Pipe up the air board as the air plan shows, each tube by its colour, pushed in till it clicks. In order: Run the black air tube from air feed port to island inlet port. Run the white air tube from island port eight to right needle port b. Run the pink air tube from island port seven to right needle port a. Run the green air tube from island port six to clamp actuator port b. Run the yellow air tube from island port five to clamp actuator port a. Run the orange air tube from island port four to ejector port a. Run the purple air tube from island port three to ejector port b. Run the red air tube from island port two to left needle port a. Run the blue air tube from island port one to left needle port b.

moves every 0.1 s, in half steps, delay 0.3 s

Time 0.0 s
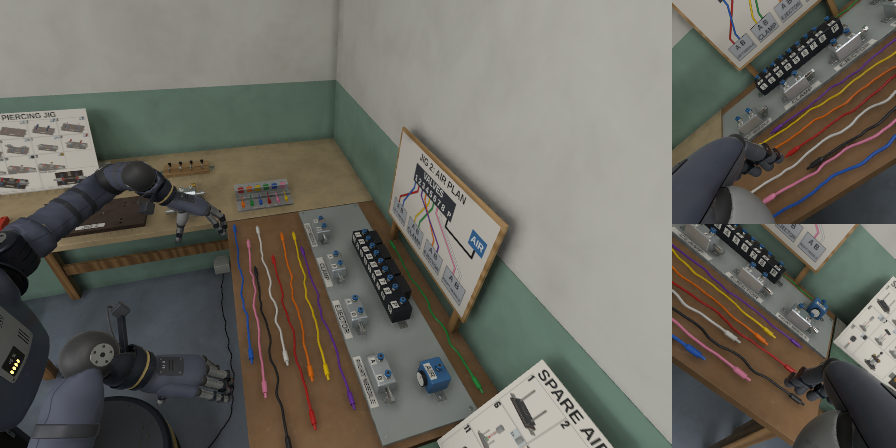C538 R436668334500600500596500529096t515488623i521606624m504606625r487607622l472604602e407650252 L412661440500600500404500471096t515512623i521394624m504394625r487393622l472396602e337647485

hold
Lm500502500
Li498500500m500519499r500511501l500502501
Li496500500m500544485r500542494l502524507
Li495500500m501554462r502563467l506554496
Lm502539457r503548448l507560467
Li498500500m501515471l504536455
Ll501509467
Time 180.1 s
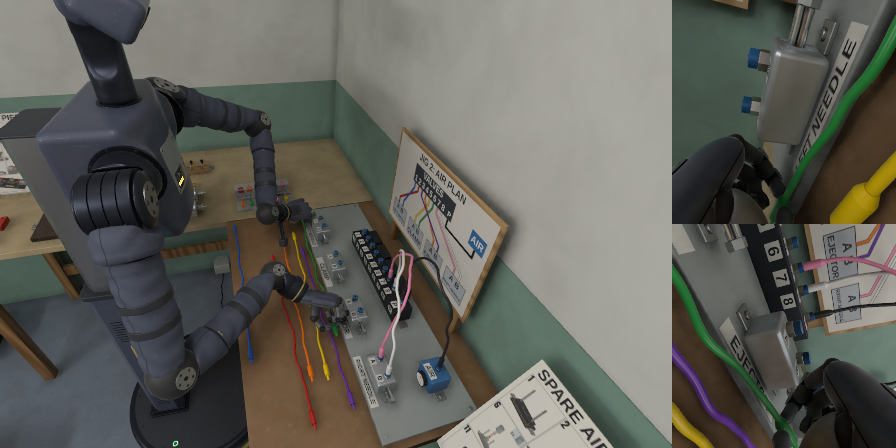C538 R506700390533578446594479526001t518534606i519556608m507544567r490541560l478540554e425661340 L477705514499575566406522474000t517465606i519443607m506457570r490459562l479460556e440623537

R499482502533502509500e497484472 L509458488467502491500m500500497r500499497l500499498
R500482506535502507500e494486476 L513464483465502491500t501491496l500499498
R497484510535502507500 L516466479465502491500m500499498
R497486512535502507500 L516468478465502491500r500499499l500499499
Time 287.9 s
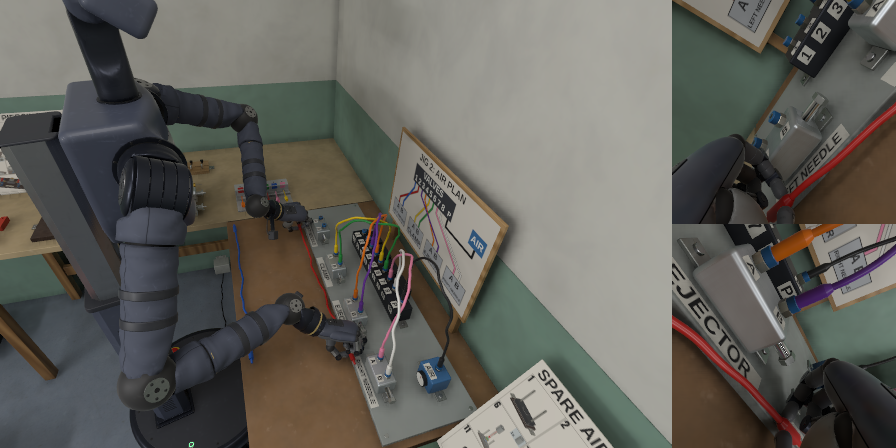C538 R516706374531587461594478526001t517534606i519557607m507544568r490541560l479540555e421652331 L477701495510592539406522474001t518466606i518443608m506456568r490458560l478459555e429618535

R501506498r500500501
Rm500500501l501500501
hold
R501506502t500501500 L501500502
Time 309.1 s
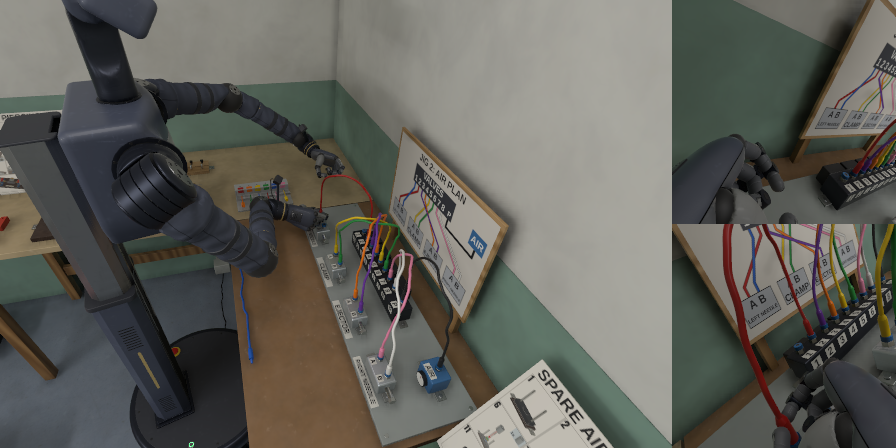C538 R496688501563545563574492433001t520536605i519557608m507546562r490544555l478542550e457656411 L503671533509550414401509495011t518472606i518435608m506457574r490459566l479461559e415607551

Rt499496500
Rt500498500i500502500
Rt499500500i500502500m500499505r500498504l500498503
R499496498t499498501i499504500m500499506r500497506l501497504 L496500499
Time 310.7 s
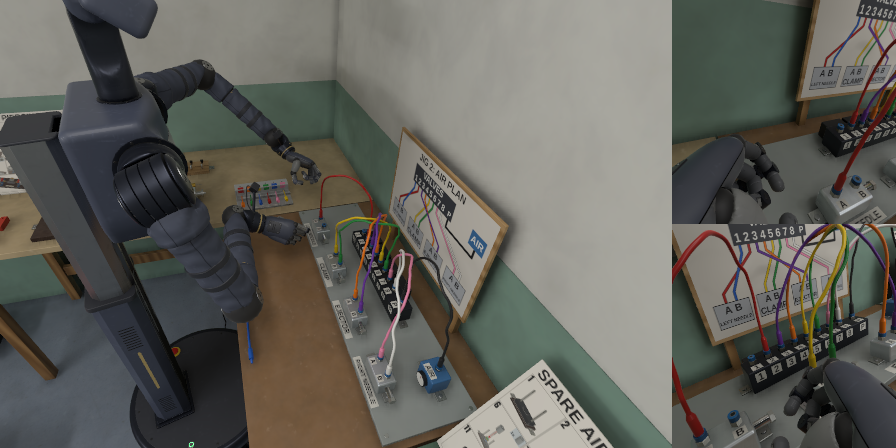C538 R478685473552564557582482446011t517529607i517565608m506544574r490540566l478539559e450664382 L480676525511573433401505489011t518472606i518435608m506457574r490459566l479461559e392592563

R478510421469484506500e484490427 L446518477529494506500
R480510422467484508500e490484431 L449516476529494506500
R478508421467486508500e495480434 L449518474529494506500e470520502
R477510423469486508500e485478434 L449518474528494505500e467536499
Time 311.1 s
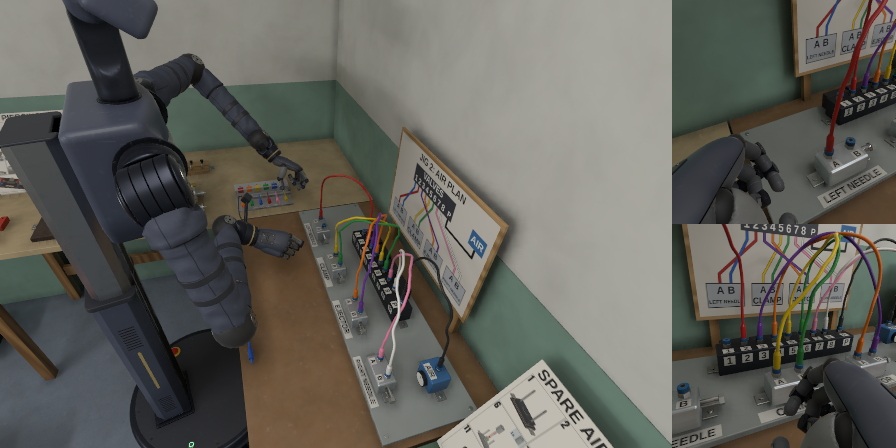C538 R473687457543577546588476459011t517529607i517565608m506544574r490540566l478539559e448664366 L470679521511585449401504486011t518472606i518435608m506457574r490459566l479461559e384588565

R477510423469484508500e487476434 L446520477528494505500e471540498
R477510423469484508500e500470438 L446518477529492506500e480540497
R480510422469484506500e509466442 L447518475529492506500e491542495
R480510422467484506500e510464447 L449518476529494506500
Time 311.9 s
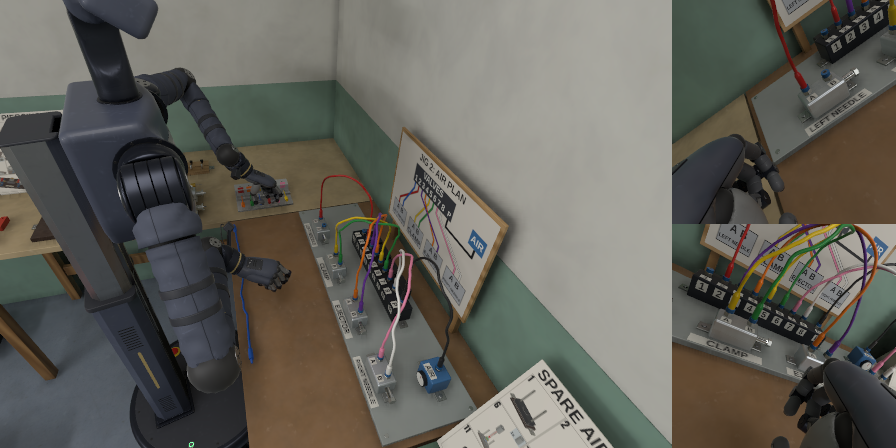C538 R463692422526596513596474494011t517529607i517565608m506544574r490540566l478539559e447652338 L447687512506599490403503477011t518472606i518435608m506457574r490459566l479461559e375600564

R478510421467484506500 L445520475530492504500e526574472
R478510420470484504500 L445520475529494506500
R476512419474488503500 L447518475526494505500
R478512421478492504500 L449518476519496505500e494568467
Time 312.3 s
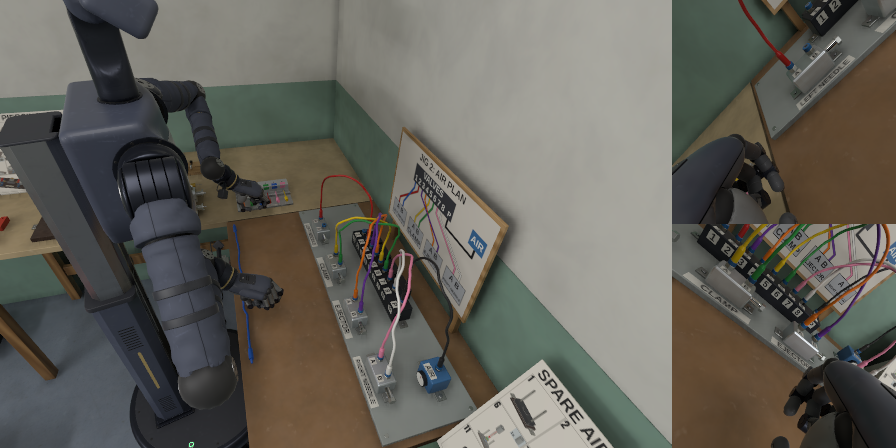C538 R458694402520597489597481513011t517529607i517565608m506544574r490540566l478539559e449643327 L434691506501599515404505473011t518472606i518435608m506457574r490459566l479461559e382611561

R481508431486494505500 L454518479512498503500e470556473
R484506444493498504500 L461514483506498502500e466540480
R490504468497500503500 L477508492
hold
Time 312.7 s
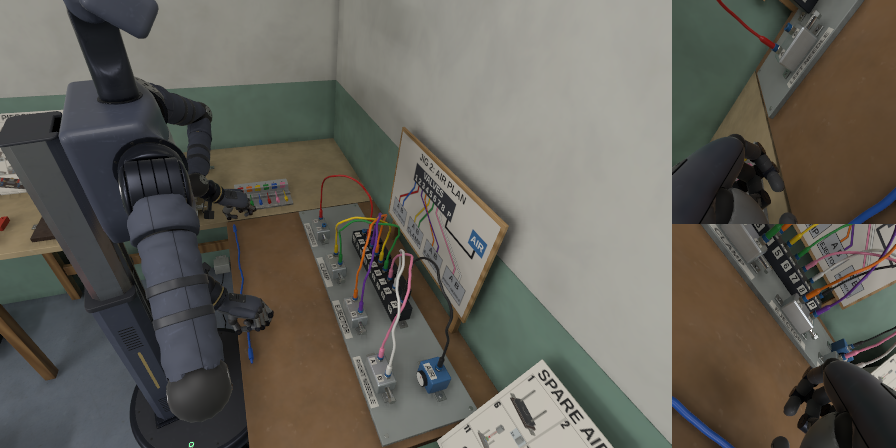C538 R454696384519594472596488525011t517529607i517565608m506544574r490540566l478539559e449633318 L423695501497595532405507470011t518472606i518435608m506457574r490459566l479461559e385626554

hold
hold
hold
hold
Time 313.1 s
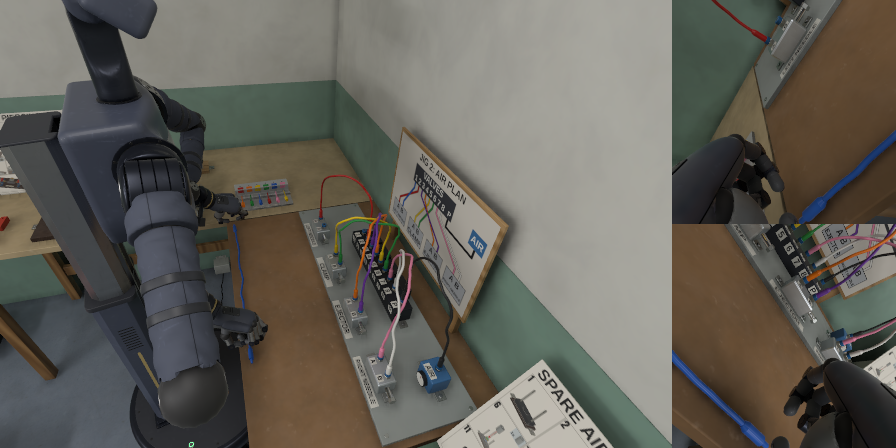C538 R451697376518594470596491527011t517529607i517565608m506544574r490540566l478539559e450627314 L417697499496594535405507470011t518472606i518435608m506457574r490459566l479461559e380632551

R498520499499500504500 L500520500
R499540502496500507500 L501540498499502502500
R499542502e505518512 L501544498499502504500
R499536502499500502500 L500538500
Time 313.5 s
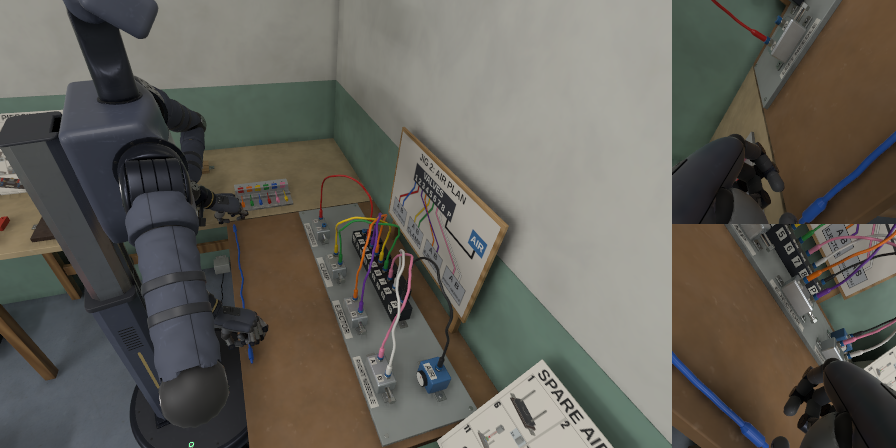C538 R451697376518594470596491527011t517529607i517565608m506544574r490540566l478539559e450627314 L417697499496594535405507470011t518472606i518435608m506457574r490459566l479461559e380631551

R498530499 L500530500
R500522500 L500520500
R500510500 L500510500
L500504500
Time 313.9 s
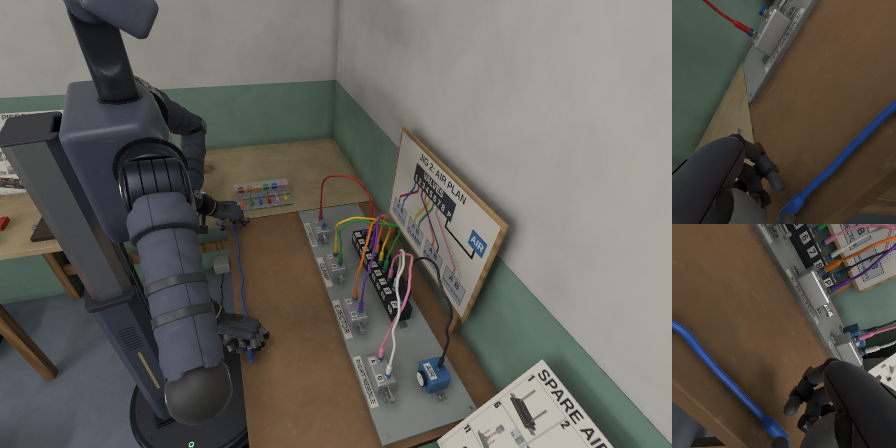C538 R451705376515594468596494527011t517529607i517565608m506544574r490540566l478539559e450630317 L417706499494594534405505470011t518472606i518435608m506457574r490459566l479461559e380634550

hold
Rt501504500i501495499 Lt500496500i500504500
Rt501505500i501494499 Lt500495500i500505500
Li500505500
Rt500502500i500495500 Li501505500
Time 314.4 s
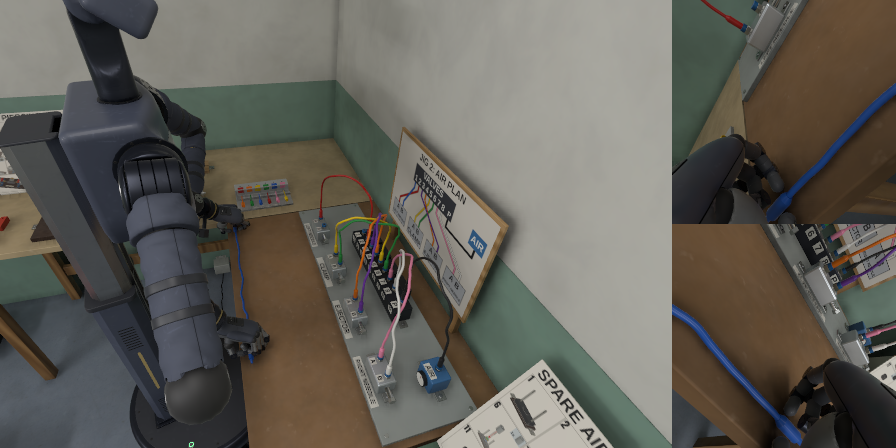C538 R451708376514594468596494527011t517529606i517565608m506544574r490540566l478539559e450631317 L417708499494594534405505470011t517472606i518435608m506457574r490459566l479461559e380635549

Rt500501500i501495500 Li501505500
Rt500502500i501495500 Lt501498500i501505500
Rt500499499i500499499 Lt501501500i500501500
Rt500502498i500498498m500500499r500500499l501500499 Lt500499499i500502499m500500499r500500499
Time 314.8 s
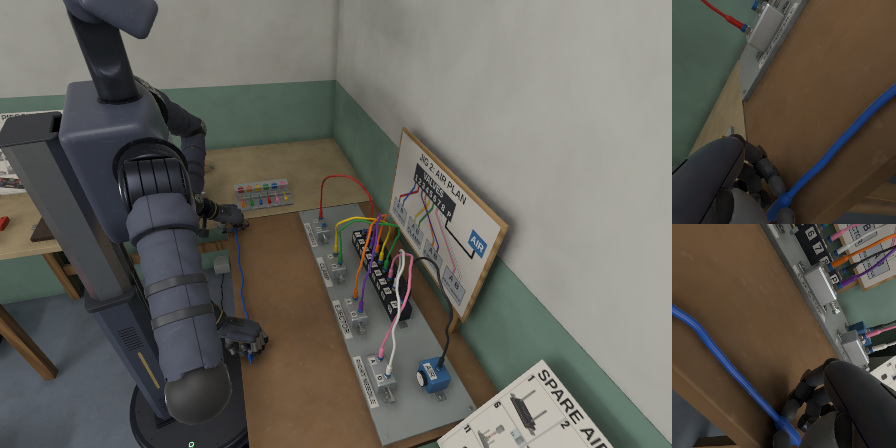C538 R451708376514594468596494527003t518534606i518559608m506544574r490540566l478539559e450631317 L417708499495594534405505470003t517467606i518440608m506457574r490459566l479461559e380635549

Rt501504497i501496497m500500497r500500497l501500497 Lt500496497i500504497m500500497r500500497l500500498
Rt501505498 Lt501495497i501505497l501500497
Rt501505498i501494497m500500497r500500497l500500498 Lt501497499i501504498m500500497r500500497
R500500500t500505498m500500497r500500497l500500498 Lt500498500i501504499m500500497r500500497l501499497
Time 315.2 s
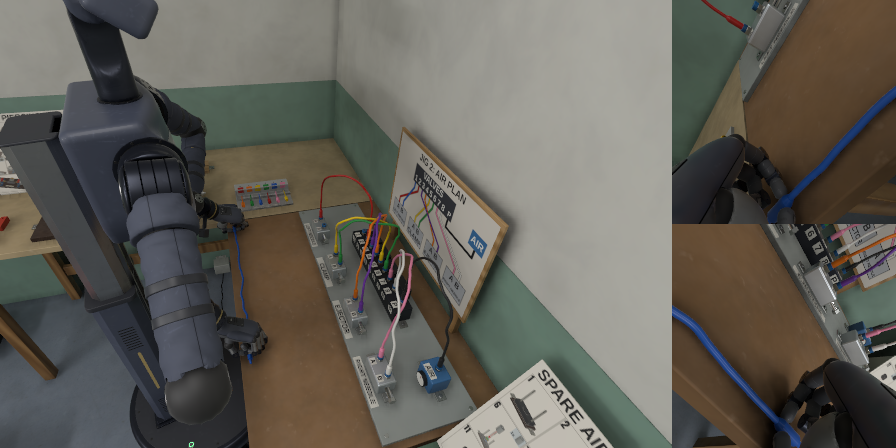C538 R451708376514594468596494527002t518533606i519557607m506544574r490540565l479539559e450631317 L418708499495594534405505470002t518467606i519443608m506457574r490459565l479461559e380635549

Rm500500497l500501498 Li500503499m500500497
Rm500500497r500500497l501501498 Lm500500497r500499497l500499498
Lm500500497
R500496500i501494498m500500497r500501497l500501498 L500498500
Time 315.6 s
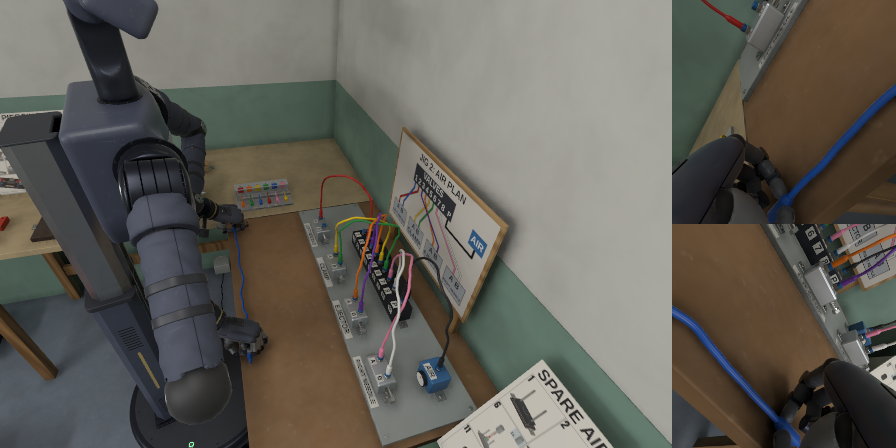C538 R451708376514594468596494527001t518534606i519557607m506544570r490540562l479540555e450631317 L417708499494594534405505470001t518466606i519443608m507456570r490459562l479461556e380635549

R502480501 L502480501
R508460500m500500497l500501498 L508458500t500499499m500500501r500500501e506486508
R529448500501500498500t501504498i501495497m500501498r499501499l500501499 L530446498l500500501e521484508
R554448498502500494500 L551446495501500498500e534488503
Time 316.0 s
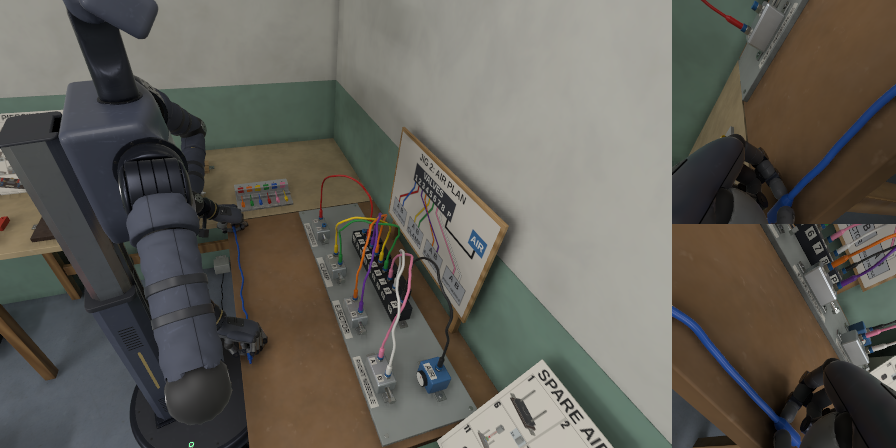C538 R451708376514594468596494527001t518535606i519557607m506544567r490540559l479541553e450631317 L417708499494594534405505470001t518466606i518443608m507456567r490459559l479460554e380635549

R578464496502500494500m500501499r500501499 L573458491502500494500m500500501
R593480494502500494500r500501499 L584470490502502492500
R599490494502500494500 L588478491503502490500
R599494494502500492500r500501499 L586482490503502490500e554500486
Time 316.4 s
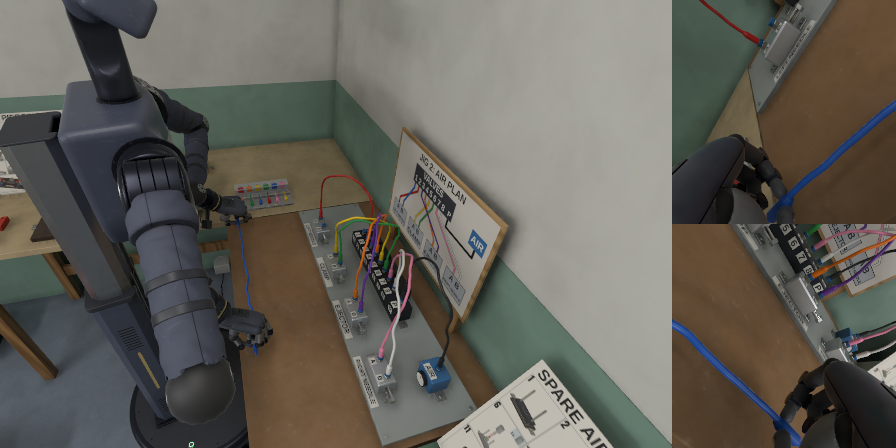C538 R457698376516594469596492527001t518534606i519556608m506545563r490542557l478542551e454625315 L423698499495594534405506470001t518466606i518443608m507457567r490459560l479460554e384632551

R599496494503500490500 L586486490503502490500e554498484
R599498494503500490500 L588488491503502488500e551498481
R599502494503500490500 L588492491503502488500e547500480
R597504493503500490500 L588496491503502490500e545500479
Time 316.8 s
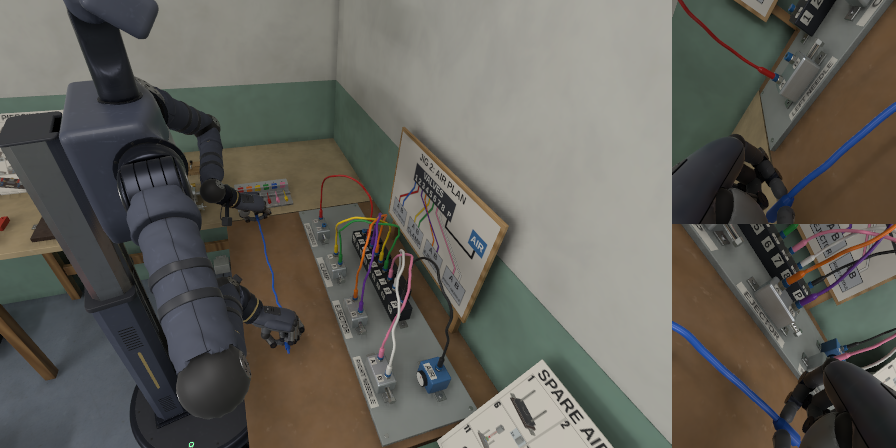C538 R478695375520593470596488527001t518534606i519556608m506545563r490542556l478542551e460615313 L442693497501593536405512472001t518466606i518443608m507457568r490459560l479460555e395632548

R593506494502500492500 L587500492502502494500e546498477
R586512496503500495500 L582510495501502496500t500498499e542500476
R563526498 L565524499m500499499e529504479
R540536498 L540536498t500497499i501504498r500499499l500499499e515510481
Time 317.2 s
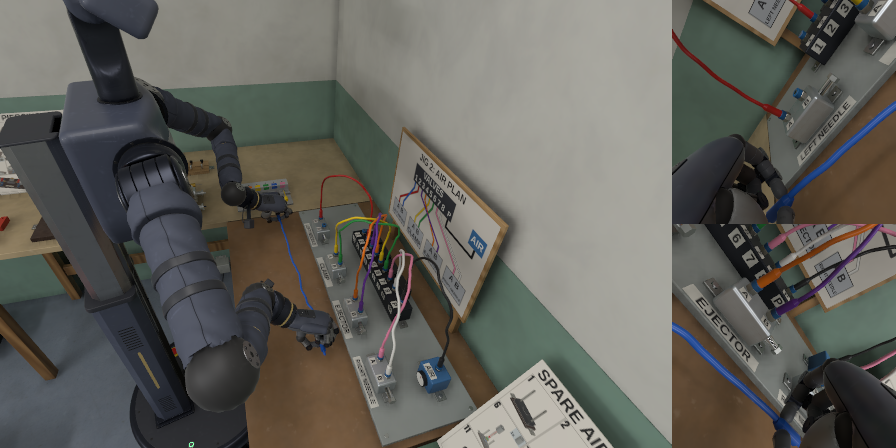C538 R500696374527592471595481526001t518534606i519556608m506545563r490543556l478542551e463611313 L461691495509592538406520473001t518466606i518443608m507457568r490459560l479460555e405632544

R520538501 L519538499m500499498r500499498l500499498e504514485
R510532503 L508534502t500496498i501505497m500500497r500499497e499512489
R501518502 L503520503t500497499i501504498l500500498e499506496
Lt499499499i500503499m500500499l500500499
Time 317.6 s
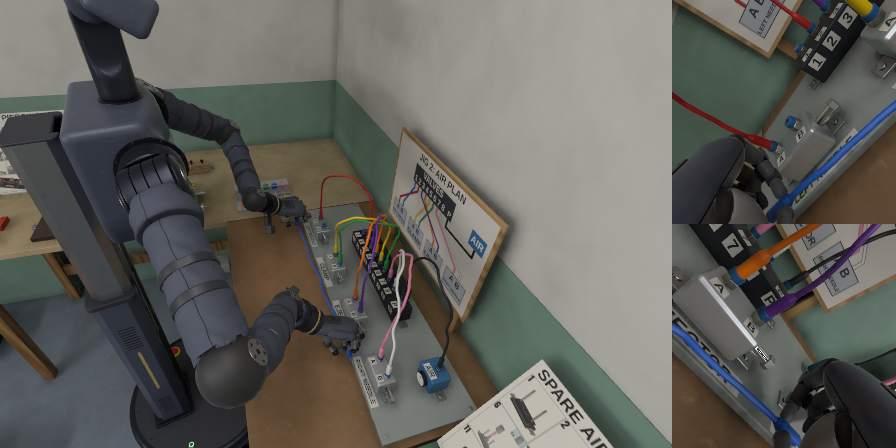C538 R515701374528592473594479526001t518534606i519556608m506545563r490543556l478542551e465614316 L476696494510592539406521474001t518466606i518443608m507456567r490458560l479460554e412633539

Li500502499m500500502r500501501l500500501
R500502500 Lt500499499m500500503r500501502l501501502
hold
hold
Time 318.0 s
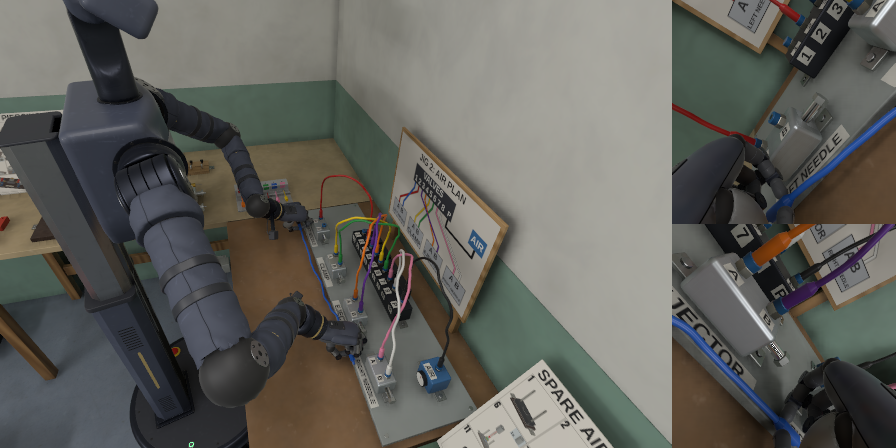C538 R516705374529592473594478526001t518534606i519556608m506545563r490543556l478542551e465617317 L477700495510592539406522474001t517466606i519443608m507456564r490458557l478459552e412635538

R500502500t500502500i500496498m500500501r500500501l500499500
R500506500t500501500i500497498m500499502l500499501
R500506500492502498500m500499503r500499502l501499502 Lm500500501r499500501l500500501
R500506500481504495500i500498499m500499503r500499503l501499502
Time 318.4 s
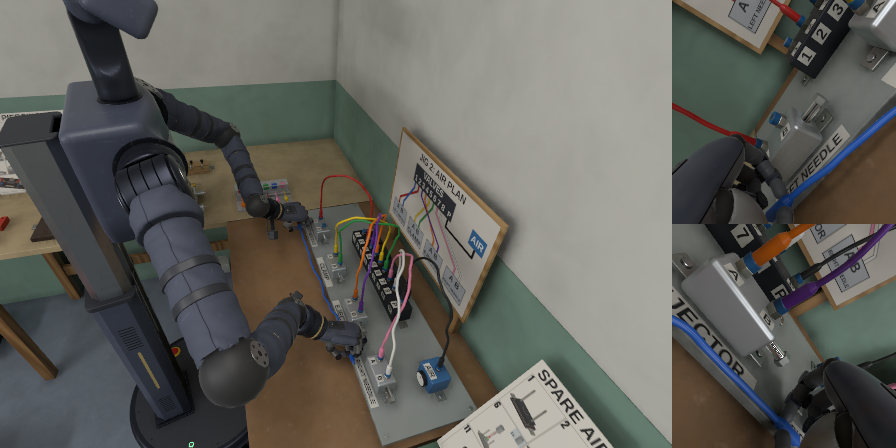C538 R516705374529592473594478526001t518535606i519556608m506545563r490543556l478542551e465617317 L477700495511592539406522474001t517466606i518443608m507456567r490459559l479460554e412635538

R500506500475506493500m500500503r500499503l501499502
R502506501472506495500t500500501m500500503r500499503l500499502
R502506501472506495500i500498500m500500503l500499502
R500506500473506493500r500500502
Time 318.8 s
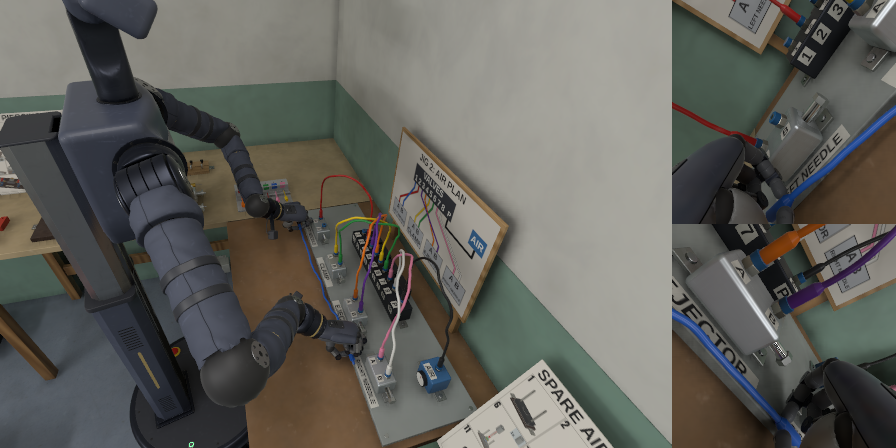C538 R516706374530589467594478526001t518535606i519557607m506544565r490542558l479541553e465620319 L477700495511592539406522474001t517466606i518443608m507456568r490459560l479460555e412635538

R500506500479504494500m500500502l500500501
Rt501501499
Rl501500501
Rm500500501r500500501 L501500498
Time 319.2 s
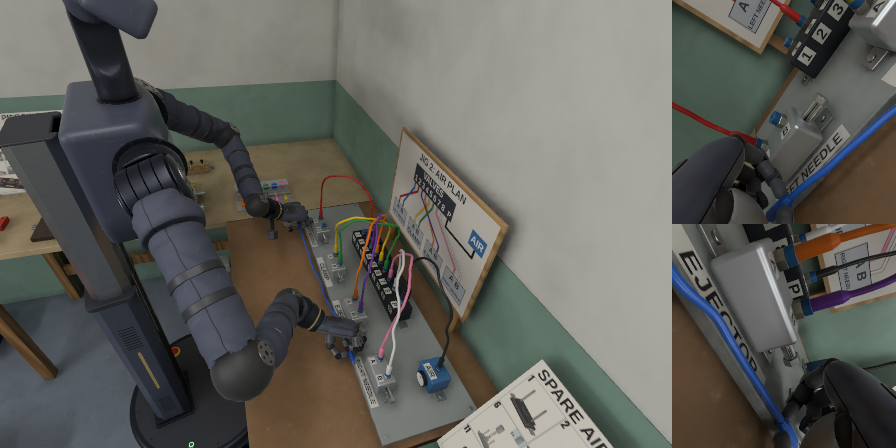C538 R516705374533580449594478526002t517533607i519557607m506544569r490541561l478539555e466628324 L477700495511592539406522474001t517466606i518443608m507456568r490459560l478460555e412635538

hold
R500504508t500504498i500497499e508504508 L501500511
R498500522t501505498i501496499m500500497r500500497l500501498 L503498528
R486486538 L501496542
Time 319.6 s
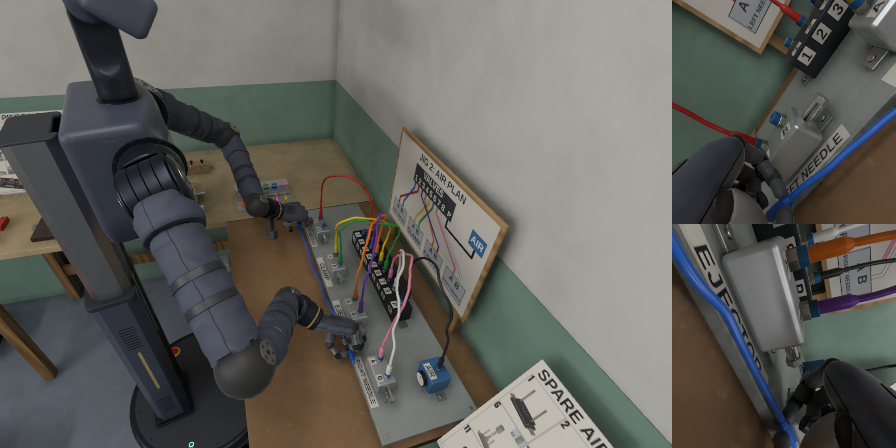C538 R516705374534577446594478527002t518534606i519557607m506544570r490541562l479539556e466630325 L477700495511592539406522474001t517466606i518443608m507456568r490459560l478460555e412635538

R466470543m500500497l500500498 L497498551
R456458540502500501500i500495498m500500497r499500497l500501498 L494500552
R452458539m500500497l500501498 L493500550e478476527
R463472536502500501500m500500497r500501497l500501498 L496506545
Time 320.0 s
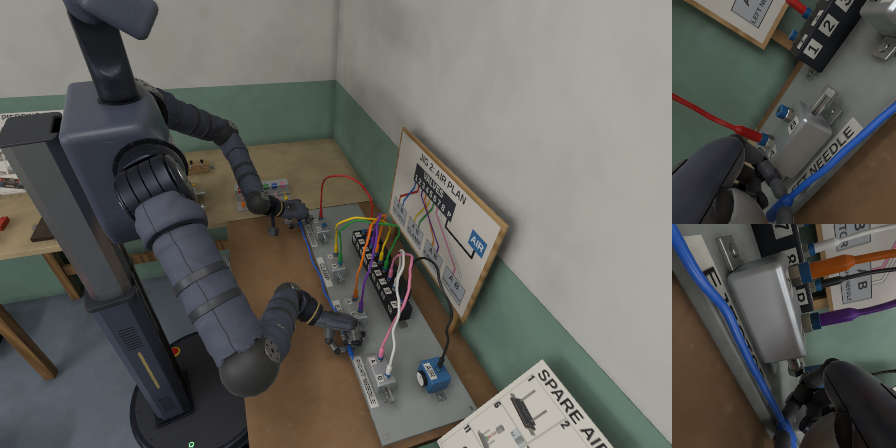C538 R516705377533577446594478527001t518534606i519557607m506544569r490541561l479540555e467631327 L477700498511592539406522474001t517466606i518443608m507456568r490459560l478460555e410633541

R481494532i501496498m500501498r500501498l500501498 L504516540
R496512524 L507524529500498500500
R505522512 L507526512
R505520503 L504520501
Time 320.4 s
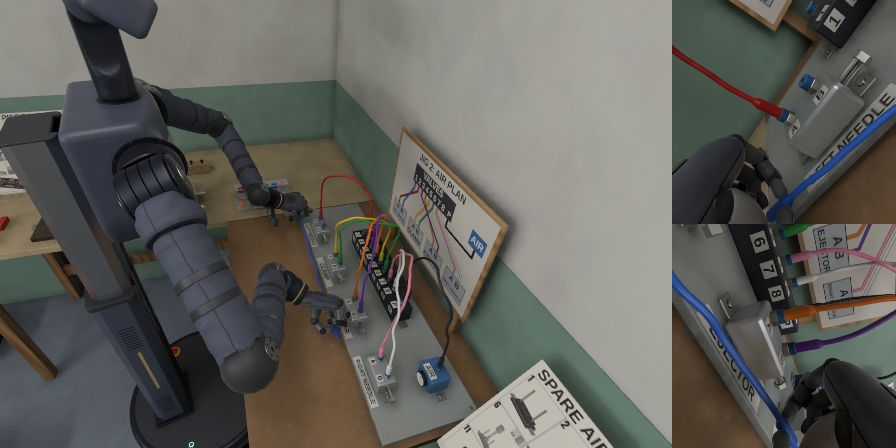C538 R506696386533578447594478526001t518534606i519556608m506544564r490541557l478541552e467634330 L476700510511592539406522474001t517466606i518443608m507456568r490459560l478460555e405629547

hold
hold
L500502500
hold
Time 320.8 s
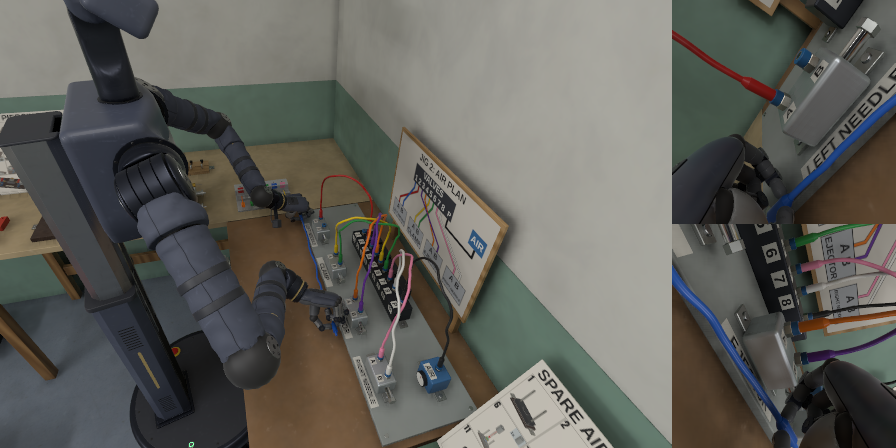C538 R506700390533578447594478526002t518534606i519556608m506544563r490542556l478542551e466638333 L477705514510592539406522474001t517466606i518443608m507456568r490459560l478460555e404630546

L500502500
L500504500
L502506501508498502500
L502506501519496505500t500500501i501503498
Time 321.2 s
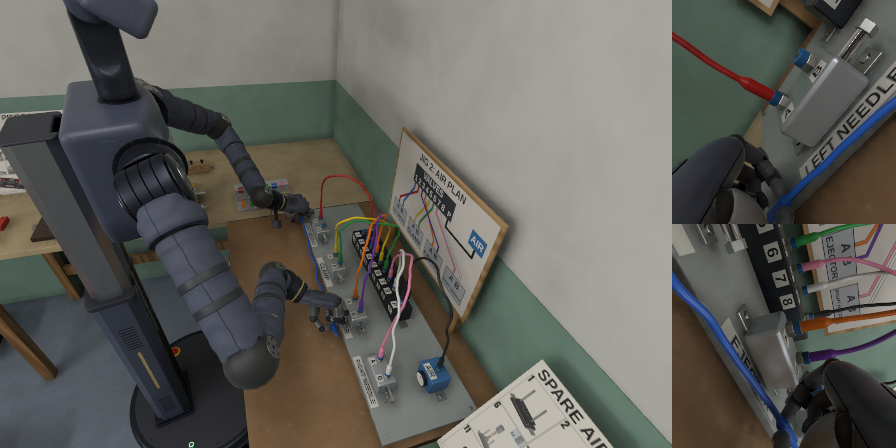C538 R506700390533578447594478526002t518534606i519556608m506544563r490542556l478542551e466638333 L477705514511592539406522474001t517465606i518443608m507456568r490459560l478460555e404630546

L500506500527494507500m500500501r500500501
R502502501 L501506498529494508500i500502499l501500501e538514467
L501506498530494510500i500502500m500500501
L502506501530492510500m500500501r500500501
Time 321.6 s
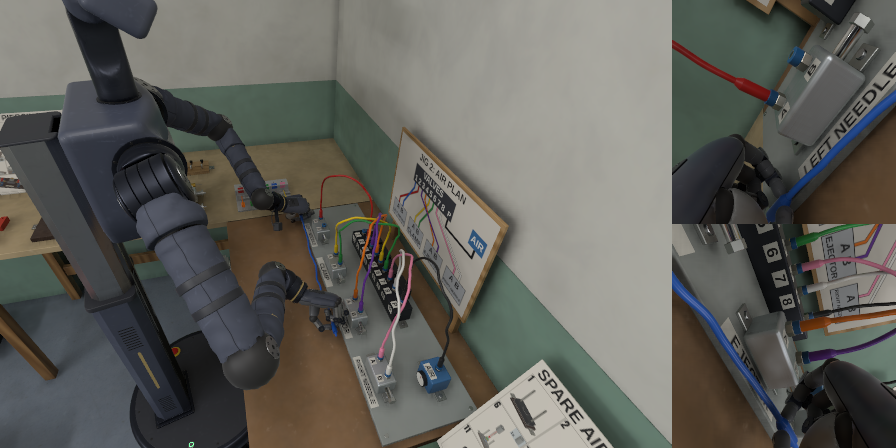C538 R505700390533578447594478526002t518534606i519556608m506544563r490542556l478542551e466638333 L477706514509589544406522474001t517465605i519443607m507456568r490459560l478460555e406631544

L499506502523494506500t501500500m500500502l500500501
L499506502r500501501
hold
hold
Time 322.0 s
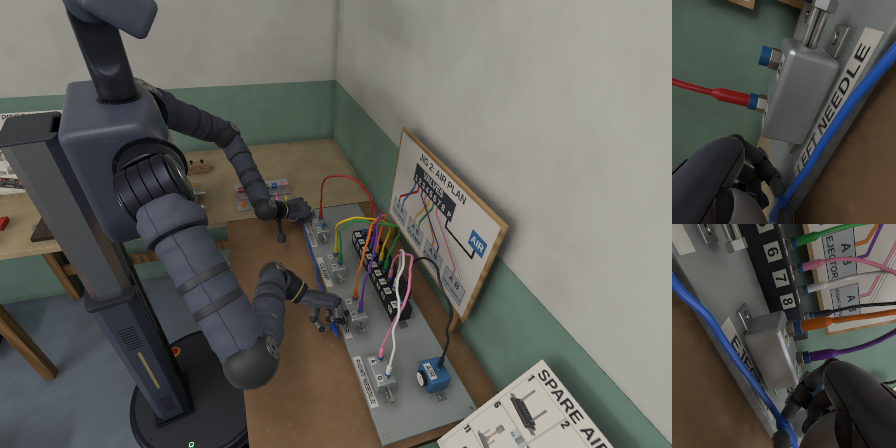C538 R506700390533578447594478526002t518534606i519556608m506544563r490542556l478542551e466638333 L477705514501578563406522474002t517466606i519443607m507456569r490459561l479460556e413634537

Lr500500501
Rt500508496i501493496 Lt501496498i501504499
R500496500t501514492i502488492m500500501r500500501l501499501 L499502504t502490495i502510496m500500499r500500499
R500492500502500501500t502520488i504483488 L499498504499500502500t503483490i503515491m500500497r500499497l500500498
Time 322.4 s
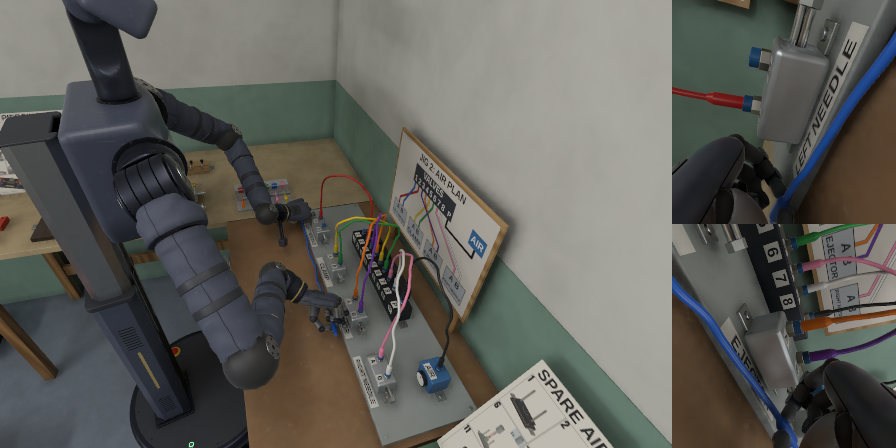C538 R505700390533578447594478526002t518534606i519556608m506544563r490542556l478542551e466638333 L477705514500575566406522474002t517466607i519443607m507456570r490459562l478460556e415635535

R502486501510500503500i503482488r500501500 L499490504492500500500t503481489i503518489
R499480502517500505500t503516491i502484490m500501499r500501499l500501499 L499480504485500496500m500500497r500500497l501499498
R498474506525500507500t503511495i502488494m500501498r500501498 L501468502475500491500t502486493i502514492m500500497r500499497l501499498
R496474514531502508500t503508497i502491496e505466474 L501462502469500492500t502490496i502510495m500500497l500499498
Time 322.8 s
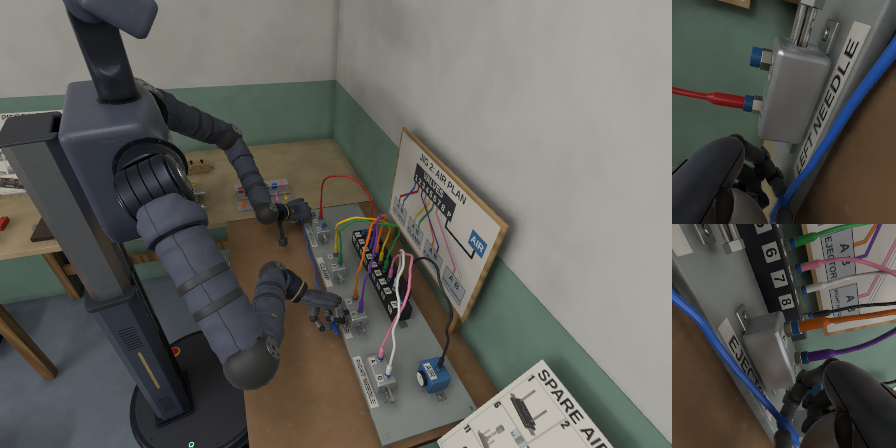C538 R506699390533578447594478526000t517536605i520556607m506544564r490542557l478541552e466637333 L477705514499575566406522474000t517465606i519444607m507456569r490459562l478460556e414635536

R494476523533502509500 L503458505467500491500t501492496i501508495m500500497r500499497l500500498
R492482531535502509500i502491495 L506458508465502491500m500499498l500499498e465462544
R490486537537502510500t501508496 L508454510463502490500i499509495m500499498r500499498e463456546
R490486545537502508500 L509446511463502490500
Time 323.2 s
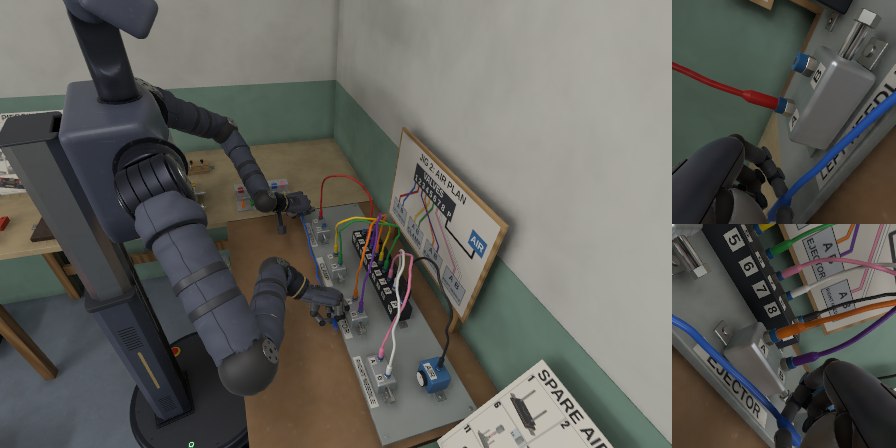C538 R505695391529586459595478523000t517536606i519556608m506545563r490543556l478542551e467631327 L477700514503584555407522471000t517465606i520444608m507456566r490458558l479459553e409631543

R488486553535504507500 L513438514465504491500
R486488560535506507500 L516432517465508493500
R485488564533510507500 L518430517465510493500
R485490564532514505500 L523432515465512493500t502490495i502510494
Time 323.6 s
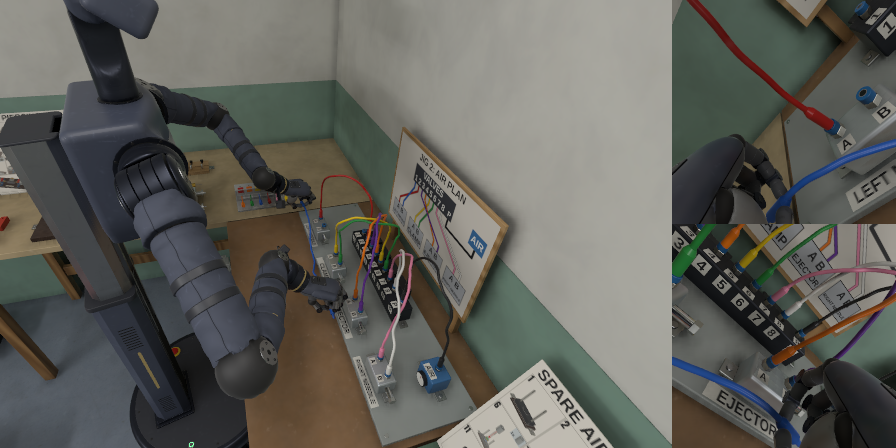C538 R503692401522597486597480515001t518535606i520556608m506545562r490543555l478542551e467628325 L479690515510595528408520466001t517465606i518444608m507455562r490457556l478458551e401622552

R486490558532516503500e497534528 L529440506467516493500t502491496i502509495e473452522
R486492552532516503500 L534448499466516495500t502490495i502510494
R489492549531516502500 L539458492466516495500t502491496i502509494
R489494549531516502500 L543466487466516495500i502509495
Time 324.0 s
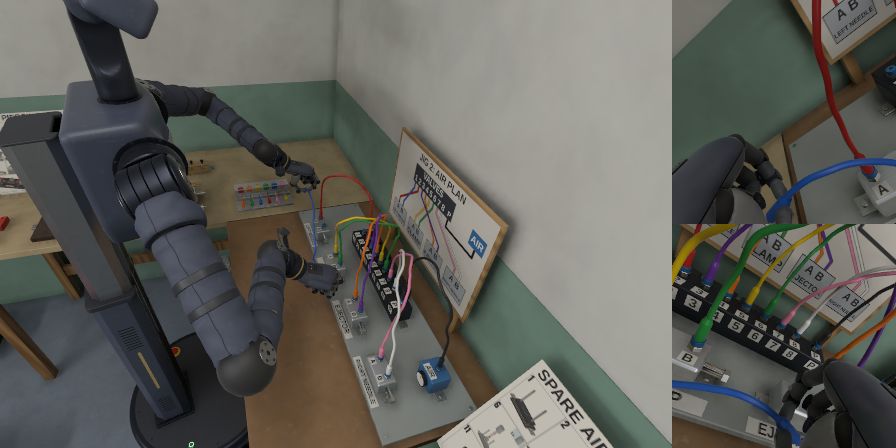C538 R499689415517598509598483503001t517535606i520556608m506545562r490543555l478542551e465635329 L483675518517598502407517467001t517465606i518444608m507455562r490457556l478458551e391612559

R487494548531514500500t503508497i500490494 L545474481466514497500
R487494546532514498500 L548482476465512499500
R487494548532512498500 L549490472465512499500
R486494550534512499500e481530526 L550494470465512499500
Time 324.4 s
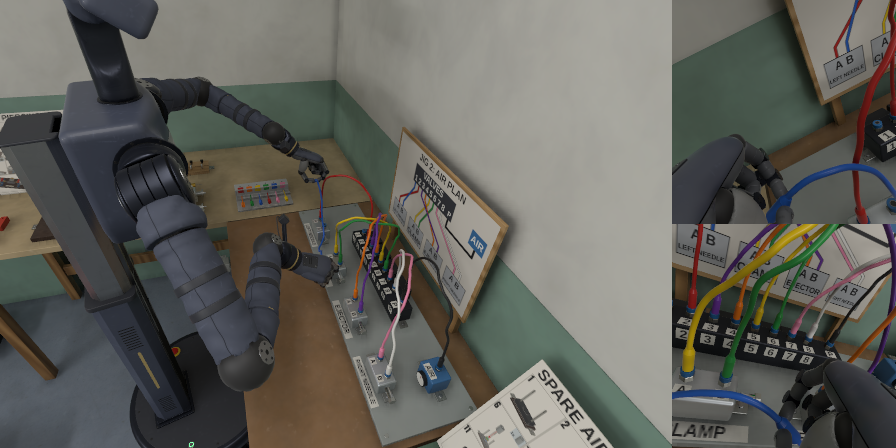C538 R497687427517594530598486487000t517535606i520556608m506545562r490543555l478542551e463642335 L492665515520595475404514475001t517465606i519444608m507455562r490457556l478458551e391605561

R488492551532510496500 L550498470465510499500i501509494
R486492550532510496500 L550500468465508499500e544530477
R483492554532510496500 L551502464465508501500i502509495e534566468
R482490557533508494500 L552506460465510501500e537582456
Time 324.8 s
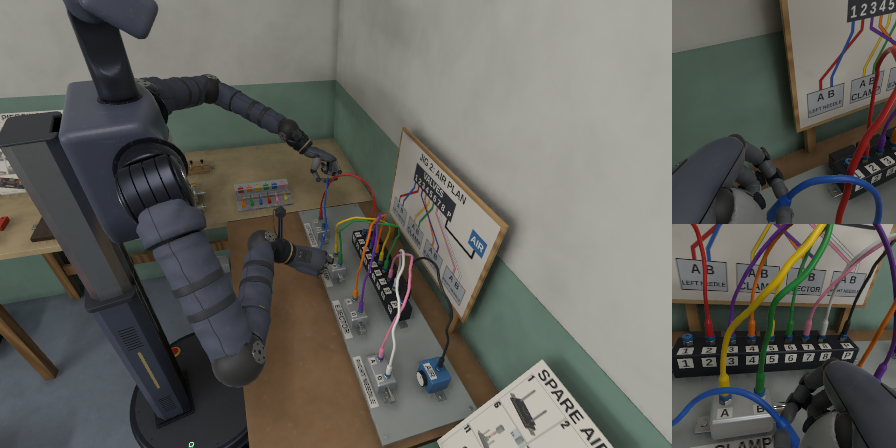C538 R494685438522584549596490475001t519535606i519556608m506545562r490543555l478542551e458649340 L502662509517585450402509482001t517465606i519444608m507455562r490457556l478458551e399602560

R483488562533508494500 L556508455465510501500
R482486566533508494500 L560514448465508501500t503491496i501510494
R480484575531508494500e471534562 L562522438466508501500t503492496i500509494
R474482580528508495500e474532574 L560532431470508502500
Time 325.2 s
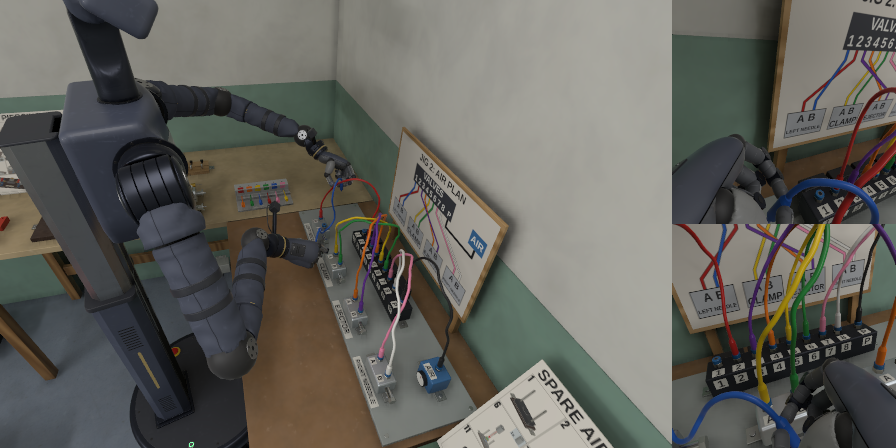C538 R491683451528569566594494466001t519535607i519556608m506545562r490543555l478542551e452656347 L514662501513569429401505487001t517465606i520444608m507455562r490457556l478458551e408613553

R475482578520506495500e478526573 L545544433479506502500t503489495i502511493
R479484569511502497500 L528550441487502501500t503487494i503512492
R482484557506500500500 L515548459t503485493i503514491
R484488543502500501500 L509542473t503484491i504516489
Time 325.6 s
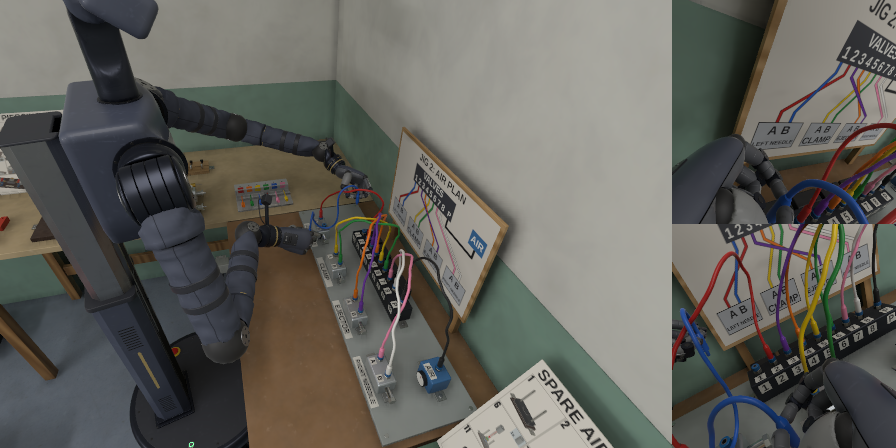C538 R487679465534554577592498460001t519535607i519556608m506545562r490543555l478542551e446663360 L525665489508552415400501492001t517465606i518444608m507455562r490457556l478458551e422628536

R492494523 L505524489500498500500t503482490i504517488
Lt503481489i504518487
L500500500t502486492i503514490
Lt502490496i502510494m500500499l500500499
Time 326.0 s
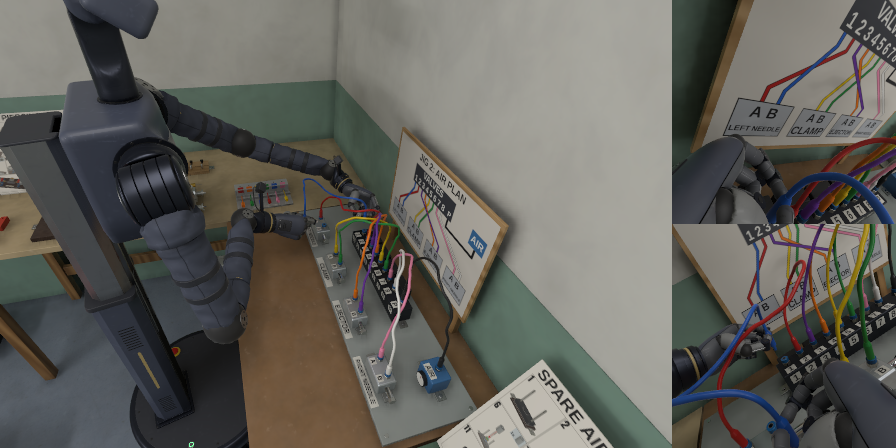C538 R482676480537547580591500458001t519535607i519556608m506545562r490543555l478542551e442666373 L531675478506544410400500494000t518465606i519444608m507455562r490457556l478458551e428634523

Lt502492497i502509495
Lm499500500
Lt501492496i501509494m500500501
Rt500510495 L500500500
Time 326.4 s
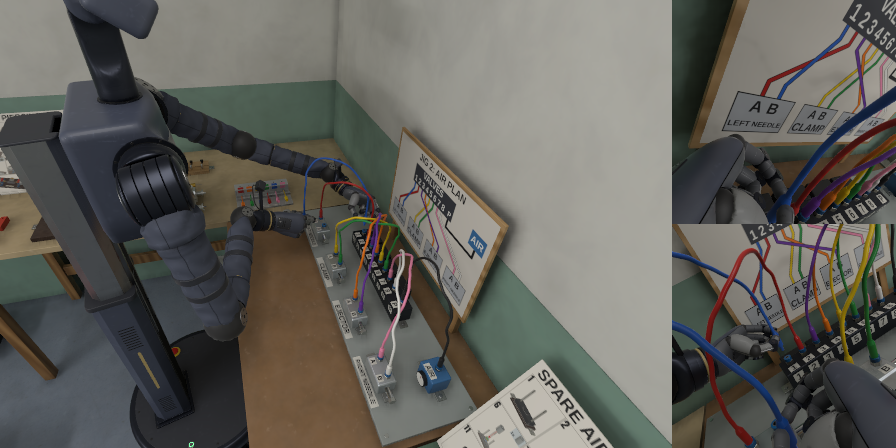C538 R482675480537547580591500459001t519535607i519556608m506545562r490543555l478542551e442666374 L531677477506544410400500494000t518465606i519444608m507455562r490457556l478458551e428635522

hold
hold
Ri502490494
hold
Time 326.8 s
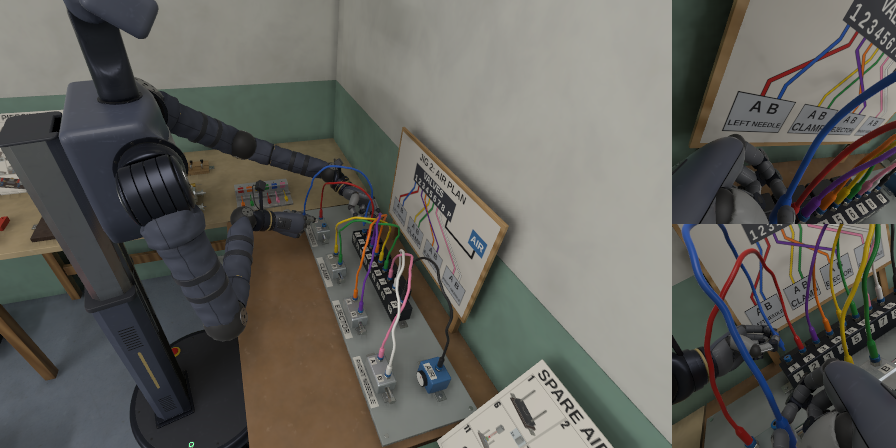C538 R482675480537547580591500459001t519534607i519556608m506545562r490543555l478542551e442666374 L531677477506544410400500494001t518466606i519444608m507455562r490457555l478458550e428635522

hold
hold
hold
L502506501502500494500
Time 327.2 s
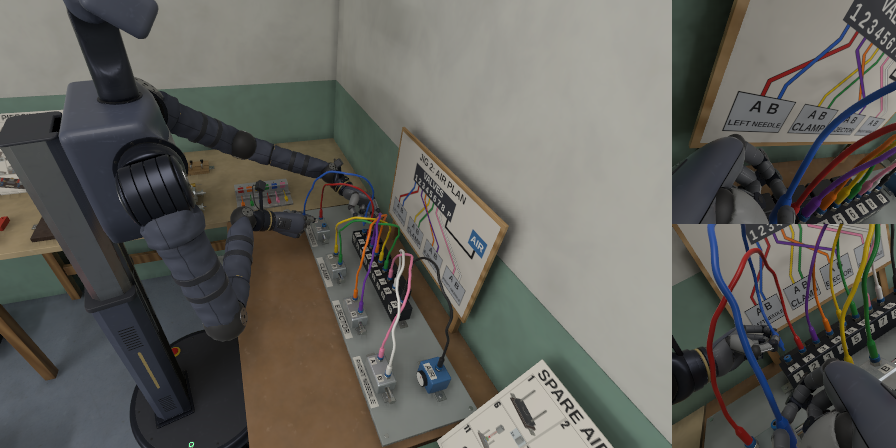C538 R482675480537547580591500459001t519534607i519556608m506545562r490543555l478542551e442666374 L531677477506544410400500494001t518466606i519444608m507455562r490457555l478458550e428635522

L501514502503500488500
L501518502503500488500
L501520502502500492500
L500516500501500496500
L501512498
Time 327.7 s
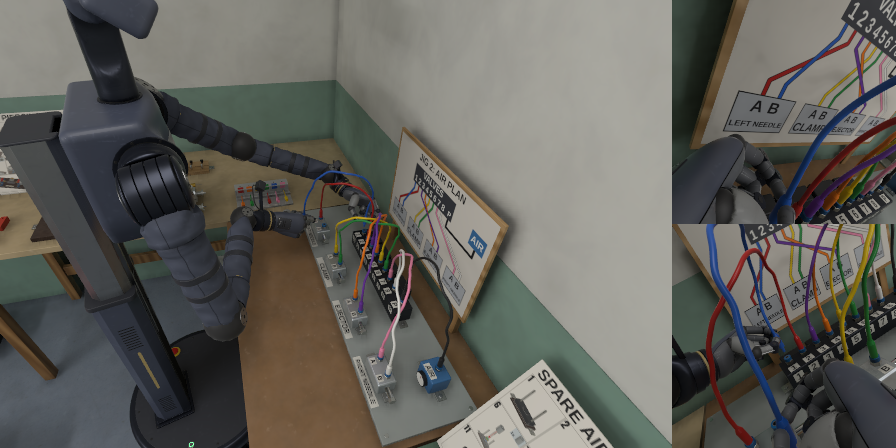C538 R482675480537547580591500459001t519534607i519556608m506545562r490543555l478542551e442666374 L532678477508545411400504494001t518466606i519444608m507455562r490457555l478458550e428636520

L500512500
L498514499
L498516501
L498518501t500489495i502511493l501500501
